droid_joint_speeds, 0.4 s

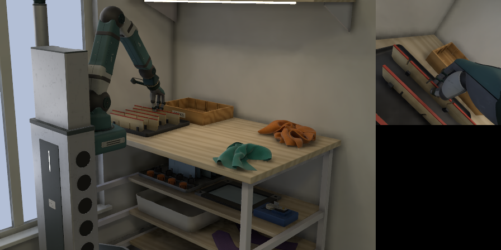R joints -17 15 124 5 6, 530 162 58, -3 6 -100, 98 21 -2, 8, tips 15 35 124, 21 57 125, 4 59 125. Torso joints 488. Base. Camera -1056 -1579 587, 70 67 -25, 70 -72 1

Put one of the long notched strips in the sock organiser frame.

[0.00, 0.01, 0.00, -0.01, 0.00, 0.98, 0.000, 0.001, 0.000, 0.000, -0.002, 0.002, 0.000, -0.012, 0.000, 0.000, 0.000, 0.000, 0.000]
